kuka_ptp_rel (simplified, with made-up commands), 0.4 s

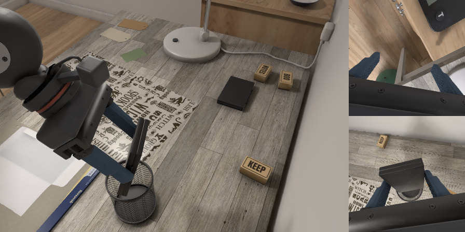R joints 39 124 -49 113 91 -42 30, 516 -837 177, 54 -28 -79, -39 -92 6, 72. L joints 96 14 -85 70 93 -98 57, 911 -57 137, 0 0 -100, 0 -100 0, 110. Torso joints 435. Camera 510 -1088 510, 20 65 -73, 95 -31 -1

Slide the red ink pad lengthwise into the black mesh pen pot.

R: PTP_REL {A1 -0.17, A2 -0.28, A3 -0.60, A4 0.26, A5 -0.97, A6 0.65, A7 0.79}
R: GRIP(62.1)
